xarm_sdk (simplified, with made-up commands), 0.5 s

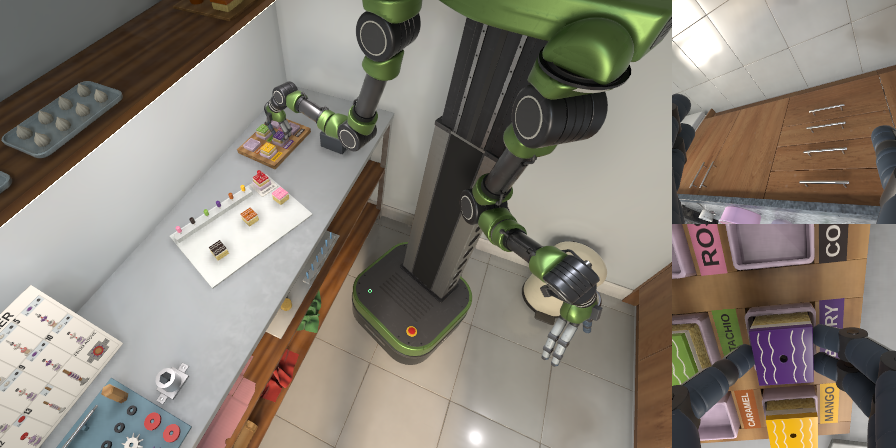R 155 -719 58, 0 1 -100, -30 95 1, 39, tips 0 -28 145, 12 27 146, -12 27 147. L 174 520 214, 21 37 -90, -97 16 -16, 126, tips 0 75 145, 12 -74 147, -12 -74 147. Base. Camera 773 397 1119, -37 -46 -81, -75 66 -3
right.set_servo_cartesian([155.1, -718.9, 57.8, 179.7, 0.0, -162.4])
right.set_gripper_position(261)
right.move_thumb(0.0, -28.5, 145.1)
right.move_index(11.5, 27.3, 146.1)
right.move_middle(-11.5, 27.3, 146.6)
left.set_servo_cartesian([174.1, 520.4, 214.4, -169.9, 23.3, -95.4])
left.set_gripper_position(850)
left.move_thumb(0.0, 75.2, 145.4)
left.move_index(11.5, -74.1, 146.5)
left.move_middle(-11.5, -74.1, 146.5)
base.move(0.0, 0.0, 0.0)

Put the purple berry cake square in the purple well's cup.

right.set_servo_cartesian([155.7, -719.7, 56.0, 179.7, 0.0, -162.4])
right.set_gripper_position(334)
right.move_thumb(0.0, -34.6, 145.2)
right.move_index(11.5, 33.3, 146.1)
right.move_middle(-11.5, 33.3, 146.7)
left.set_servo_cartesian([174.2, 520.6, 214.3, -170.0, 23.2, -95.5])
